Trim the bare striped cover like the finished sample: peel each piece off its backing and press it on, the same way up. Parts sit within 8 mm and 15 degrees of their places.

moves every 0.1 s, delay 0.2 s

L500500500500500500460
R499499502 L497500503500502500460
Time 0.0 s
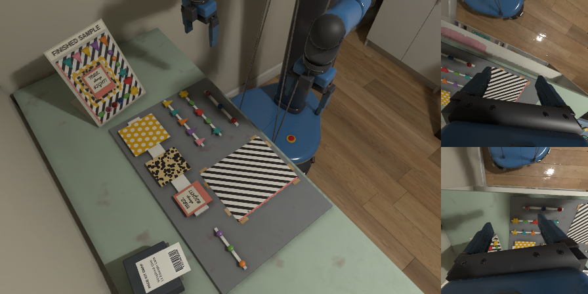C557 R482666465500600500577500436094e515631534 L557671403500600500577500436094e597632469

R496497505499500501500 L491500506500505500460
R492495510498500502500 L482500513500510500500
R488494516497500502500 L472500519500516500500
R485492520496500503500 L465500525500521500464
R483491522495500504500 L460500528500523500500
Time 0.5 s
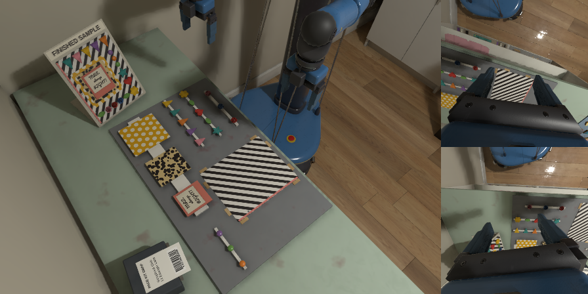C557 R480665468498600498577500436094e515632536 L551672407500600500569500427076e597632470

R482490523495500504500 L457500529500524500500
R482490523496500504500 L457500529501525501500
R482490523496500504500 L457501529501525501500
R482490523496500504500 L457501529500525501500
R482490523496500504500 L457500529500525501500
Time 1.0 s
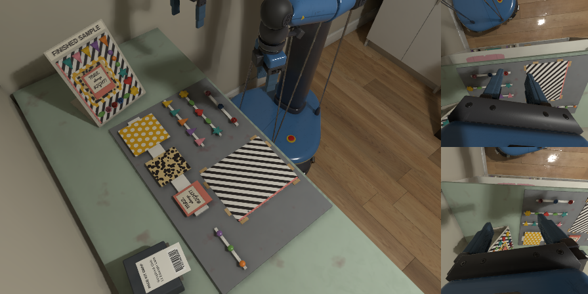C557 R470660481491599489577499436094e518633546 L528672423500600500530500405047e591631470

R482490523496500504500 L457500530501525500500
R482490523496500505500 L457500530500525500500
R482491523495500505500 L457500529500525501500
R482490523495501504500 L457500529501525501500
R482490523496501504500 L458500529501524500500
